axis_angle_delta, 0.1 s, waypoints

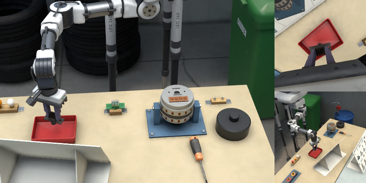R 694 -383 94, 0 0 -100, -45 -89 0, 29. Base. Camera 1876 -158 1261, -74 5 -67, 8 100 0

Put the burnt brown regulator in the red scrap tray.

position: 0.2 -0.1 -2.8; rotation: 0.26 -0.05 0.97 0.6; gripper: 0.0
base: 0.0 0.0 0.0
